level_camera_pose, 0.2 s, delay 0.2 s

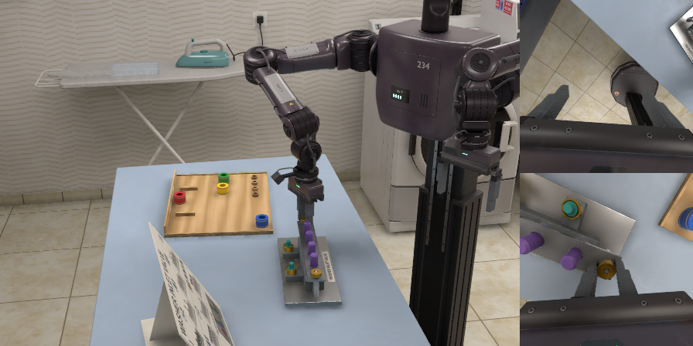R 111 913 1684, 0 100 0, -50 0 87, 27. L 431 665 1315, 0 100 0, -67 0 74, 110. Base. Camera 1861, -1 42 91, 100 2 0
R528728671500600500450500587027 L608666579500600500433500574110 B500500500

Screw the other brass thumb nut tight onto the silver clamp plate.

R528728671500600500533500595016
